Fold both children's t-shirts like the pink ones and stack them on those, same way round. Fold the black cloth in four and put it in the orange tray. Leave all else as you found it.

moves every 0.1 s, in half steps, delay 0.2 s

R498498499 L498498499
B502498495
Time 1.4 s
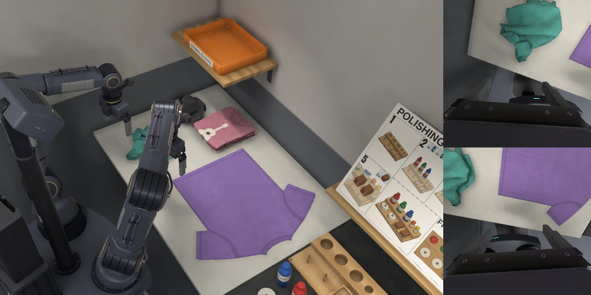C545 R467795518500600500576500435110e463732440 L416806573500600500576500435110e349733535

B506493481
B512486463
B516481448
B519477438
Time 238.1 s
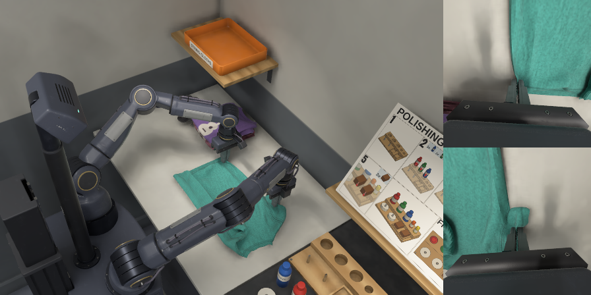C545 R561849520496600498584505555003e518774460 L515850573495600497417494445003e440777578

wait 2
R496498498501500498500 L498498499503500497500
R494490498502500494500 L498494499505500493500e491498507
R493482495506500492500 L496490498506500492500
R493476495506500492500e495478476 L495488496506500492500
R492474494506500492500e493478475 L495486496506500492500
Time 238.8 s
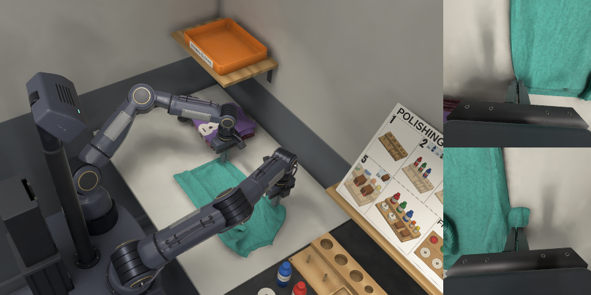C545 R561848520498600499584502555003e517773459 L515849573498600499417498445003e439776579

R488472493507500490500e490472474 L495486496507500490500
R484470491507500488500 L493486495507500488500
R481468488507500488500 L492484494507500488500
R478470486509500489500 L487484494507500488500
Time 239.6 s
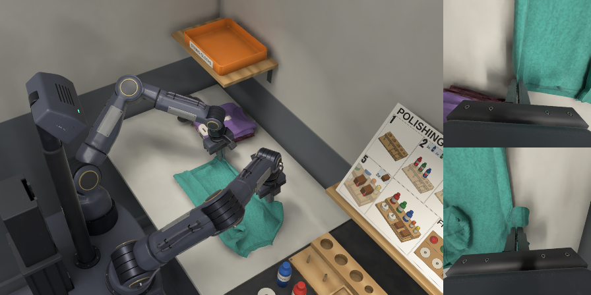C545 R554837515514599509582483554003e510758445 L512844571514599509418517446003e429767579

R461482474510500487500 L481488488508500486500
R461486474510500487500 L481490489509500484500
R461492474510500487500 L481494488511500485500
R463496475508500486500 L483496488510500487500
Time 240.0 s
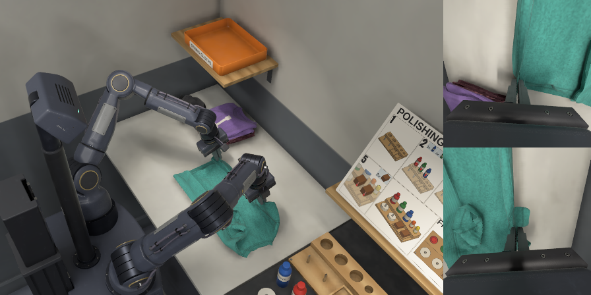C545 R547833510524596516580471553003e502749436 L508841569523596516420528447003e423761578

R464502478508500486500 L485498489508500486500
R468506479508500486500 L486500492508500486500
R473510482508500486500 L486502492508500486500
R476514485508500486500 L488504493509500489500
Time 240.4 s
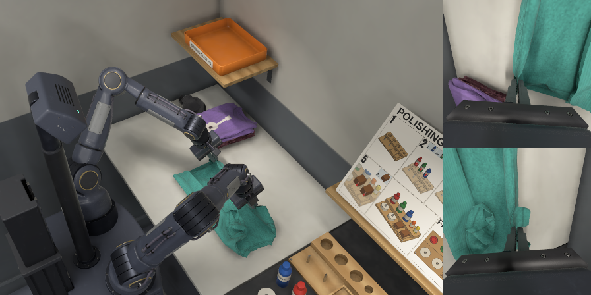C545 R539833505533592522577460550003e493742429 L505841567533592522424540449003e418755576

R480516487507500488500 L490506493509500489500
R485516489507500488500 L493506495507500488500
R486516492508500491500 L493506497507500490500
R490518493507500490500 L494506498506502492500
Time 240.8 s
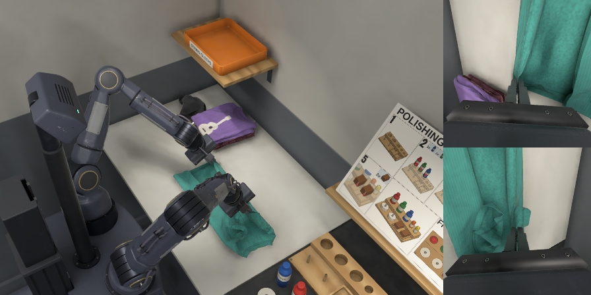C545 R535836502542587527572450548003e487739427 L503842566541587528428550452003e416752573

R493518495506500492500 L495508496506502492500
R494516498506500492500 L496508498506500492500
R496514498505500493500 L497506497503500493500
hold
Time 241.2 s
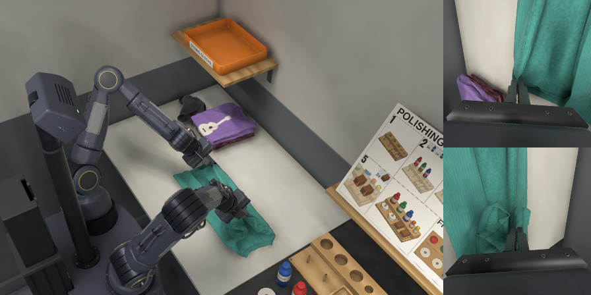C545 R533840501547583531569443545003e486738428 L502844565547583531431556455003e415751572

R498502499501500498500 L498500499501500498500
hold
hold
hold
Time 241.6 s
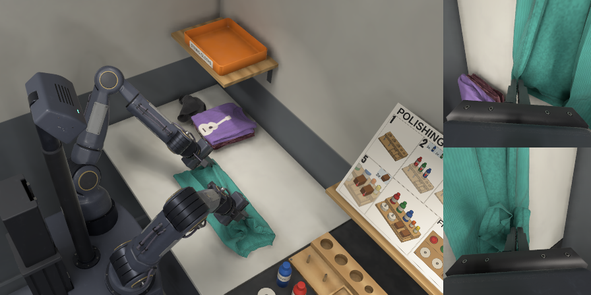C545 R532842501549581532568441544003e487739430 L502844565549581532432558456003e415751572

hold
R500498500500500500510 L500498500500500500510
R500498500500500500505 L498500499500500500505
R498498499500500500510 L498500499501500498510
L496500498
R496498498500500500511 L496498498500500500517
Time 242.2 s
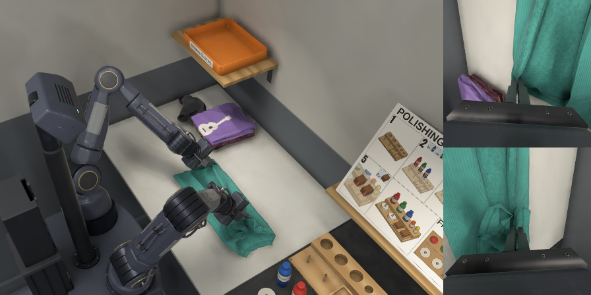C545 R533842501549581532568441544011e487739430 L502844565549581532432558456003e416751572

L496498498
R495496496 L494496498
R492492494 L490492493
R486486492 L484484491
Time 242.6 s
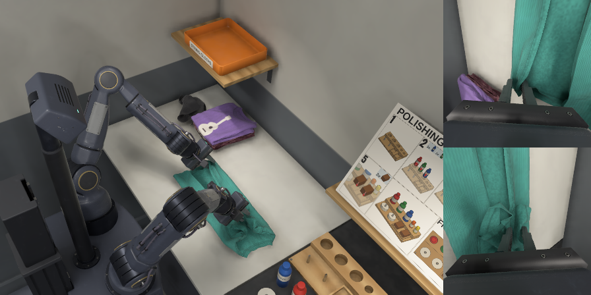C545 R532842501549581532568441544020e487739430 L502845565549581532432558456020e415751572

R481478488 L481478488
R478472486 L478474486
R476472485 L475472483
R478474486 L473472482
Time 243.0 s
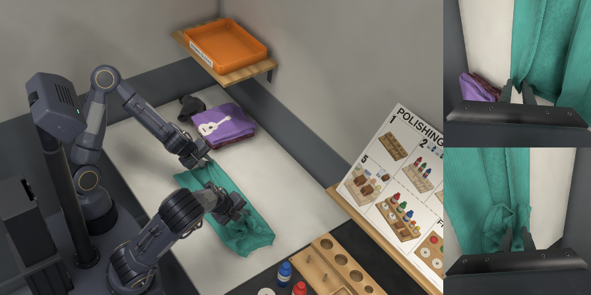C545 R530839499549581532568441544020e483737427 L499842563549581532432559456020e412749571

R485476489 L475474483
R491478496496494500500 L477478483497494501500
R496482505488482503500 L478482486489482504500
R498484514482474505503 L477486488482474505503
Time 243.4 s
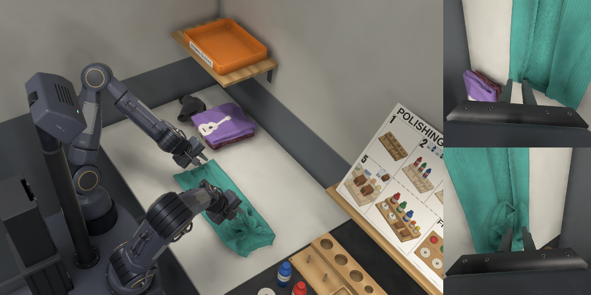C545 R526834497549581532568441544020e477735422 L494836560549581532432559456020e406744567

R498484525482472505500 L476486490480472506500
R496484535481472505504 L474486491482472507504
R494486543480472506500 L472486490482472505500e487498501
R492486549482472507503 L474488491481472505500e487498501
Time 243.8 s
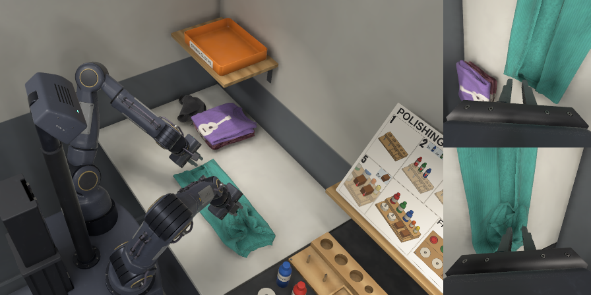C545 R525830500542586531561449560020e478735422 L489833557541586530439551439020e403742565

R492486553482472505500 L472490494480472506500
R491488555482472505500 L475490493482472507503
R490490557482472505500 L475490493482472505500
R490490557482472505503 L478492495482472505500
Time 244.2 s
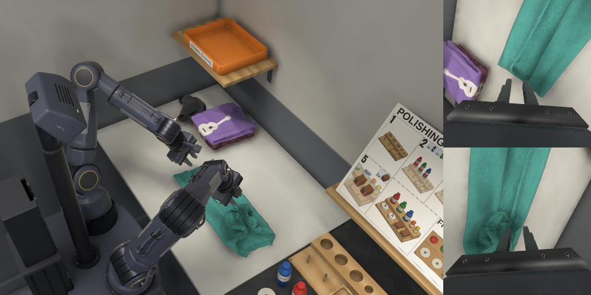C545 R524827511530592525547463580025e488739431 L483830555530592525453537420027e399741564

R488492558481472505500 L478492495482472507500
R486494553481474505500 L483494495482474507503
R483496549482472505500 L486496496481472505500
R483496545485474504500 L489498495483474504500
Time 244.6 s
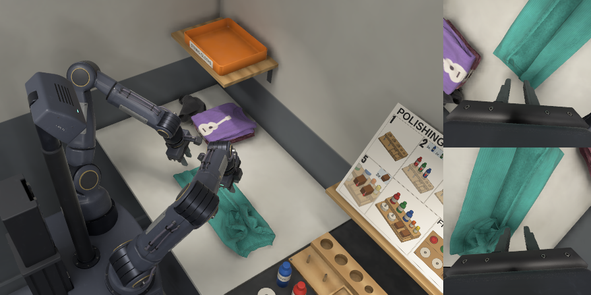C545 R522826522523596518532475591028e494743439 L479829554522596519468525409027e398740564

R482498542488476503500 L492498494488476503500
R482498540490476502503 L493498495489476504500
R482500536492476503500 L493500495492476503500
R481500538492476503504 L495498496492476503503
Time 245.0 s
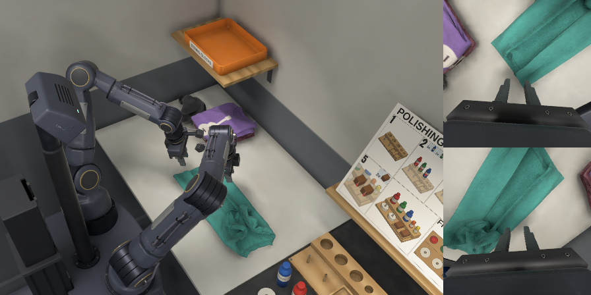C545 R519825533516598510515487598028e499748451 L477829553517598510486513402030e397740564

R481500538490478502500 L495498496492478503500
R481500540490478502500 L495500496490478502500
R479502539492478503500 L493500495490478502500
R479502539492478503500 L495500496490476502500
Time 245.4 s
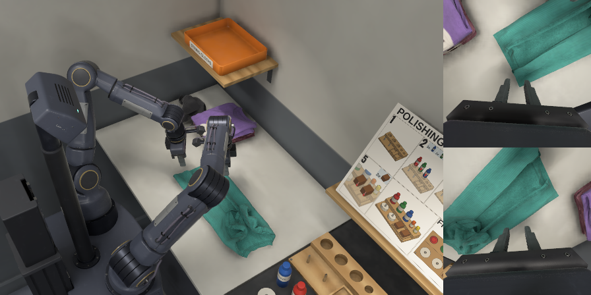C545 R515825541513599506497494600032e500752461 L476828553512599507502506400033e398741564

R480502537493478501503 L495498496492476503500
R479504539491476500500 L497500497492478503500
R477504538490476502500 L497500497492478503503
R477506538492478503500 L498500495490478502500
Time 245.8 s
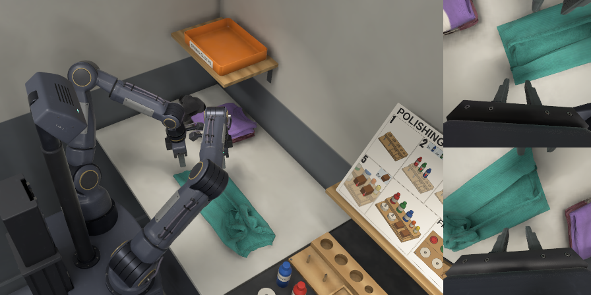C545 R511826549510599502481500598035e500757471 L475829552510600502520500402033e398741564

R478506536492478503500 L498500495490478502500
R478506536492476503500 L498502495490476502504
R478508536492478503500 L498502495492476503500e504508511
R478508536492478503503 L500500496492478503500
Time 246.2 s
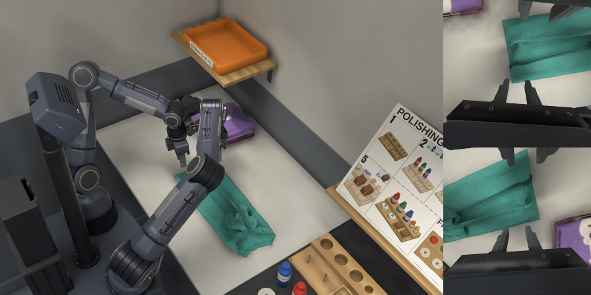C545 R506828559508600495462507592035e496765485 L475829552508600496538493408037e399741564

R475510537490478502500 L500502496492478503500
R479508528493482501500 L500502496493482501500
hold
hold
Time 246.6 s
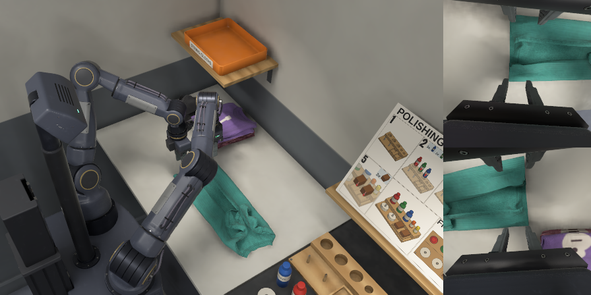C545 R502829566507599491449511585035e491771493 L475830551507599491551489415037e399742566

hold
hold
hold
hold
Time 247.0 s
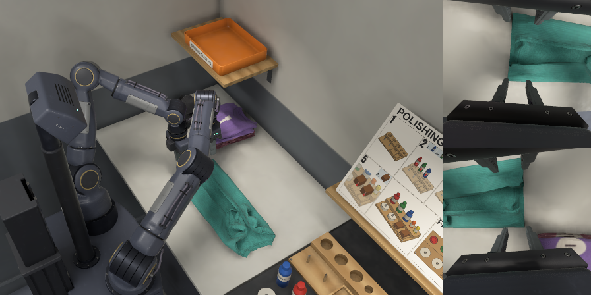C545 R500830568507599490446512583038e490772496 L475830551507599490555488417037e399742566

hold
hold
L502498496
R500498496
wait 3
R499516497 L498518499
R502536496 L496536498
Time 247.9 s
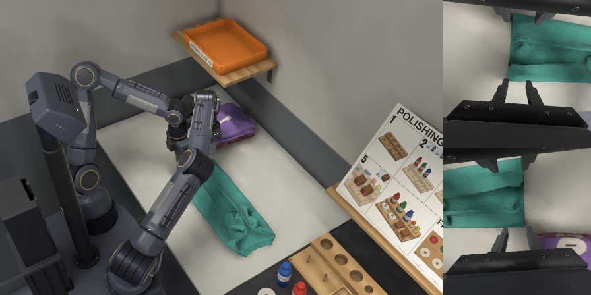C545 R501830568507599490446512583038e490772496 L475830551507599490554488417037e399742566

R502544496 L496544500
R502540496e516518498 L496540500
R500536496 L498536499
R500532496 L498530499
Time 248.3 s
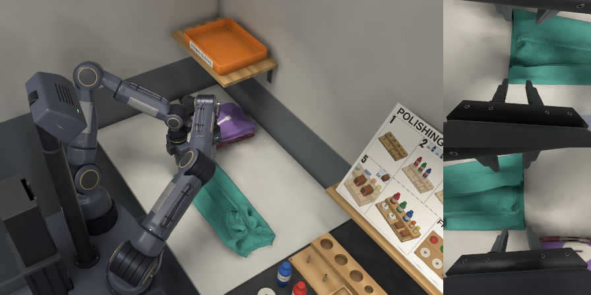C545 R501836568507599490446512583038e491774495 L475836551507599490554488417037e401743567

R500528496 L498528499
R501524498 L499524497
R499524497 L501524498
R499522497 L499522497
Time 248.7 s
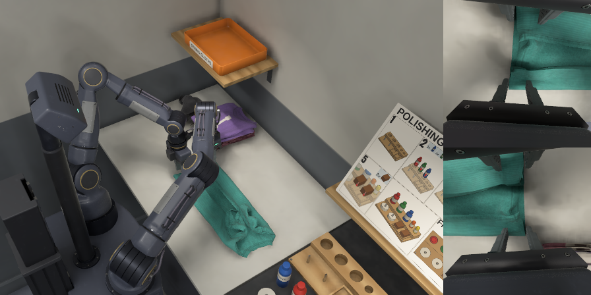C545 R501844567507599490446512583038e494777495 L474844551507599490554488417037e405746570

R499518497 L499518497
R499514497 L499514497
R499508497 L499508497
hold
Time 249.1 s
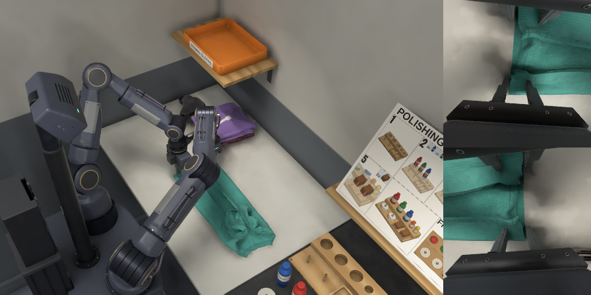C545 R501848567507599490446512583038e494778496 L475848551507599490555488417037e406747571

hold
R501500498500500500493 L499500497500500500495
L502500496
R502500494500500500490 L502500494500500500490
R503500493500500500490 L503500493500500500490
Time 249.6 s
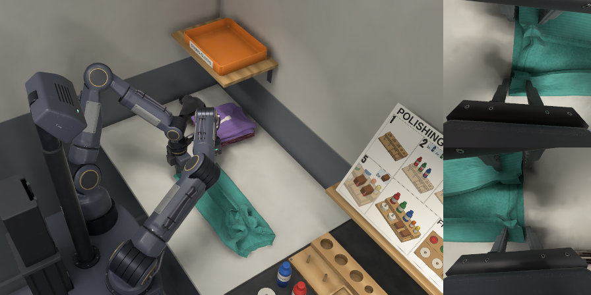C545 R501849567507599490446512583038e495778496 L474849551507599490554488417037e407747571

R504500491501500498490 L504500491500500500490
R504500491501500498490 L503500493500500500492
R504500491500500500490 L503500493500500500490
R503500493500500500494 L503500493500500500490
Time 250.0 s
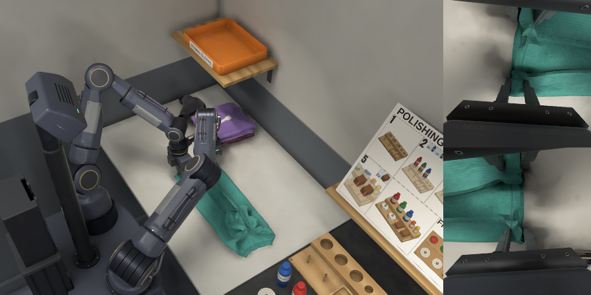C545 R502850566507599490446512583020e495778495 L475849550507599490554488417027e408747571

R503500493500500500492 L504500491500500500490
R503502493 L503500493500500500491
R504502491 L503500493500500500493
L501502492
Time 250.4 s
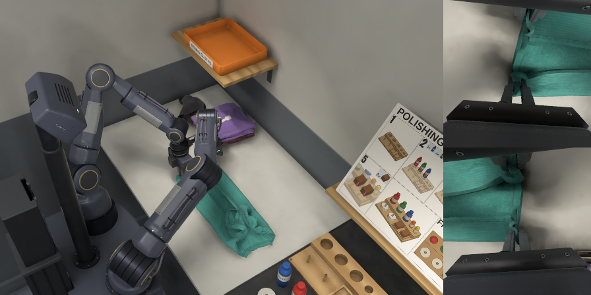C545 R502849565507599490446512583008e496777494 L476849549507599490554488417009e409747571

R503502493 L501502492
hold
hold
hold
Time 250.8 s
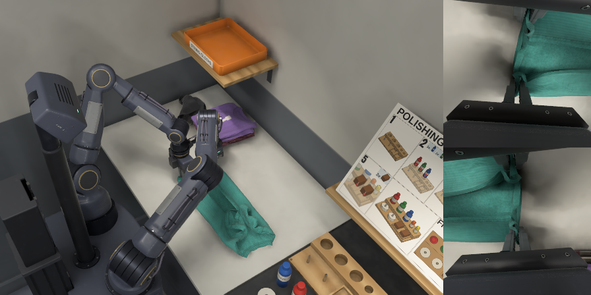C545 R503849564507599490446512583008e497777493 L477849548507599490554488417007e410748571

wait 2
R502490494 L502490494
R505478489 L505478489
R506470485500500500495 L506470485
R506468485 L506468485
R507468488 L508470486
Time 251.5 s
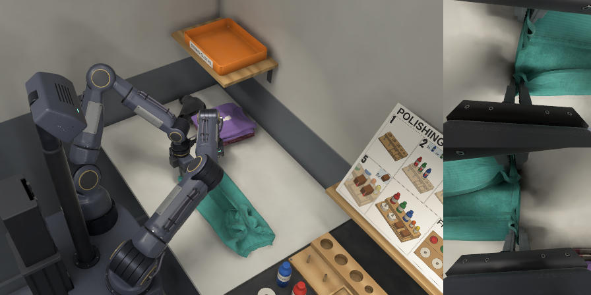C545 R504848563507599490446512583007e497775492 L477847547507599490554488417007e409747570

R508470486 L508470486
R509468484504500502500 L509470484504500502500
R508468482505500504500 L508468482505500504500
R509468480505500504500 L509468480507500505500
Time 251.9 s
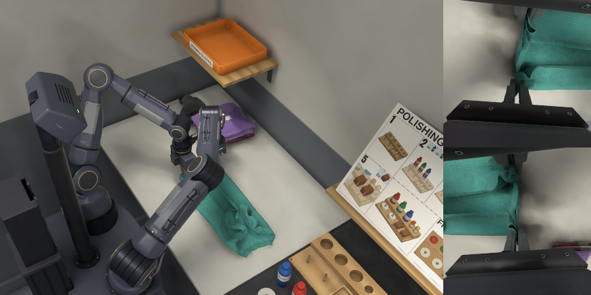C545 R506840560507599490446512583004e498771488 L479840544507599490555488417007e409745567

R511470481505500504500 L511470481507500505500
R511468481507500503500 L511470481507500503500e516500494
R511468479507500503500 L511468479506500502500
R511468479505500504500 L512468477505500504500
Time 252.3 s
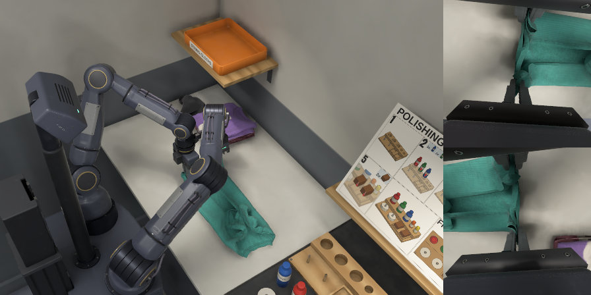C545 R508835557504600493445508583004e500768483 L481835541503600494555493417007e411744565

R512468477505500504500 L514470478507500505500
R515468476507500505500 L515470476507500505500
R513466475507500503500 L514466473507500503500
R514466473507500503500 L514466473506500502500
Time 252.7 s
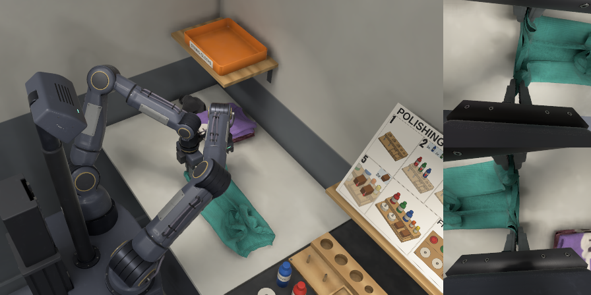C545 R510828553501600498445502584004e502764476 L484828537501600499555498416007e414743563

R514466473507498505500e513492464 L514466473505500504500
R516466472507500505500e513494464 L516468472507500505500
R516468474505500504500 L516468472507500503500
R508480482 L509480480504500502500
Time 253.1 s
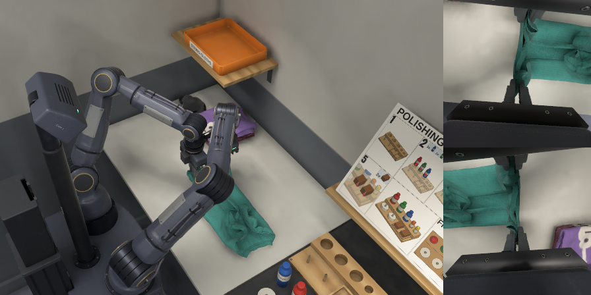C545 R513821548498600503445496583004e504760468 L487821531498600503555504417007e419743559

R503492493502500501500 L501492492502500501495
hold
hold
hold
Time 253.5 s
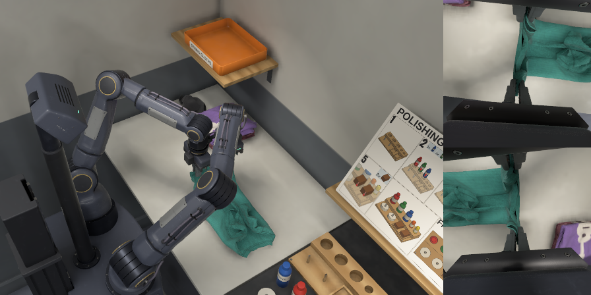C545 R516817544496600506445493583004e505759463 L490817528496600506555507417006e422743556

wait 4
R497498501 L497498501
hold
hold
hold
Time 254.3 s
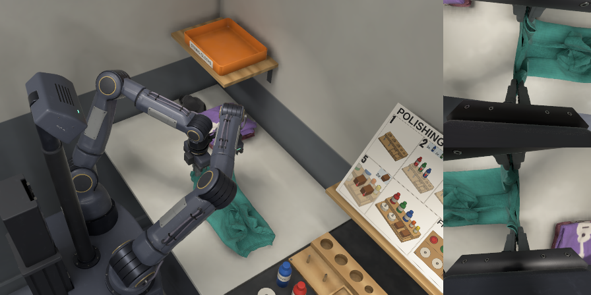C545 R516817544496600506445493583004e505759463 L490817528496600506555508417003e422743556

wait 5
B500495500
B500482500
B500466500
B500454500
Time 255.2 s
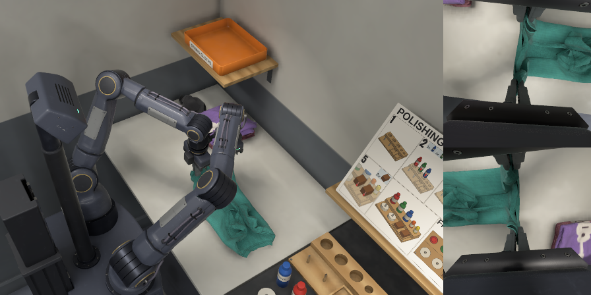C545 R516817544496600506445493583004e506759463 L490817528496600506555507417003e422743556

B500451501
B500455501
B500468500
B500485500
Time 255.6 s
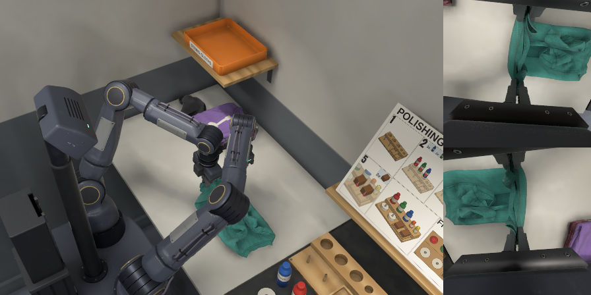C545 R526817529496600506445493583004e515759449 L500817513496600506555508417003e432743541

L496500505498500499500
R494500504
hold
L500498496
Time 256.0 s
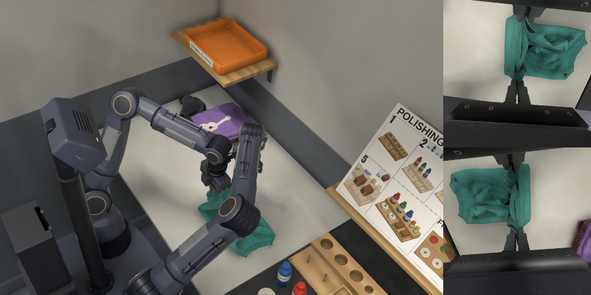C545 R530817522496600506445493583004e520759442 L504817506496600506555508417003e436743534

hold
hold
hold
hold
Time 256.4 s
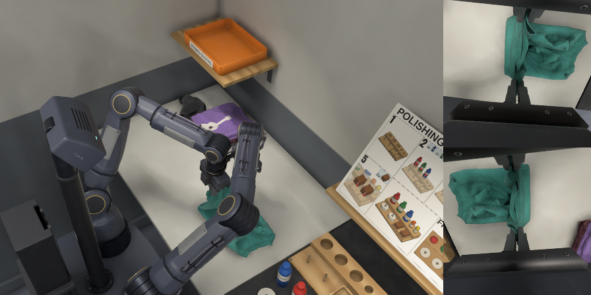C545 R530817523496600506445493583004e520759442 L504817506496600506555507417003e436743535

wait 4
B500499500
B500490500
B500476500
B500463500
B500461500
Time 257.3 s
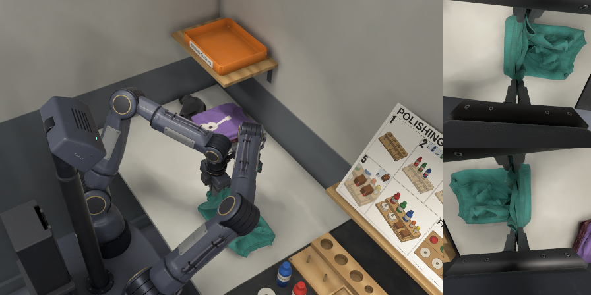C545 R531817521496600505445493583004e520759441 L505817505496600506555507417003e437743533

B500470500
hold
hold
hold
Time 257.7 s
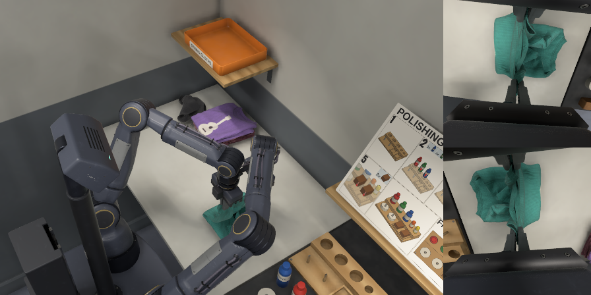C545 R540817508496600506445492583004e529759428 L514817491496600506555508417003e446743521

hold
hold
hold
hold
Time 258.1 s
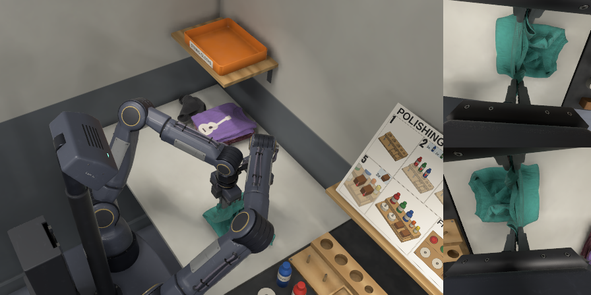C545 R539817509496600506445493583004e529759429 L513817493496600506555507417003e445743521

hold
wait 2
R505508489505500502500 L505510489505500502500
R510518478508500506500 L510520478508500506500
R515524471512500507500 L514524473510500507500
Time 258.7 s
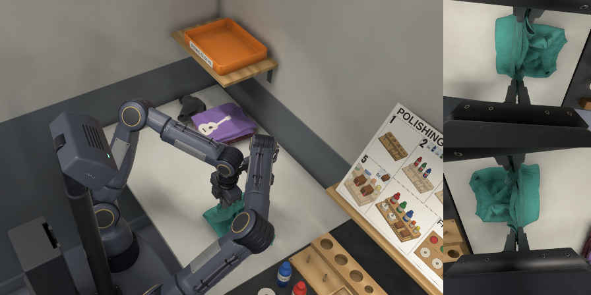C545 R539818509496600507445492583004e529759427 L513818492495600507555508417003e447743521

R513522475512500507500 L512522477512500507500
R513522475512500507500 L512522477512500507500
R512520477510500507500 L512520477510500507500
R512520477510500507500 L510520478510500507500
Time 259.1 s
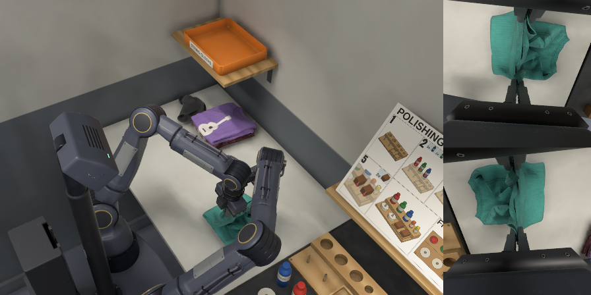C545 R542822504491599514446483582004e532759420 L516822488490599514554517418003e454746517

R510520478509500508500 L509520480510500507500
R510518478510500507500 L510520478511500505500
R511516481508500506500 L511520481509500504500
R511516481508500506500 L511518481507500505500
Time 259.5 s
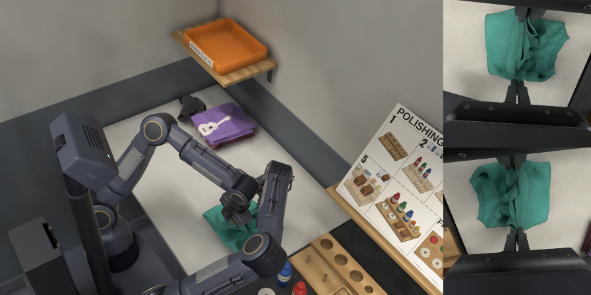C545 R545827499486597521447474581004e535761412 L519827483486597521553526419003e462749512

R510518482507500505500 L510516482507500505500
R509518480507500503500 L508518482508500506500
R508514482507500503500 L508516482507500503500
R508514482508500506500 L508516482507500503500
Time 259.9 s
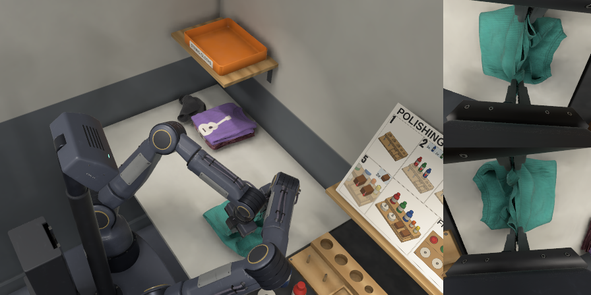C545 R548831495482595526448468579004e537763405 L521831479482595527552532421003e469752506

R507516484508500506500 L507514484507500503500
R507516484507500505500 L507514484508500506500
R506512485507500503500 L506512485507500505500
R504506491 L501508492
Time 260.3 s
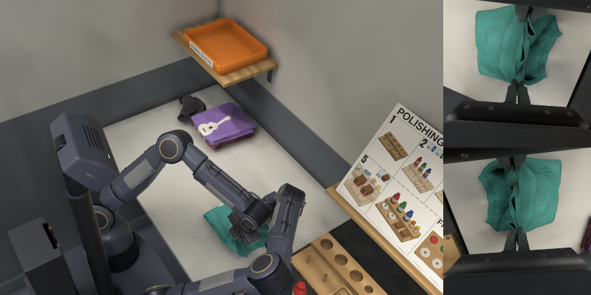C545 R550835491479592532449462577004e539765400 L523835475479593532551538423003e474755501

L499502497
hold
hold
hold
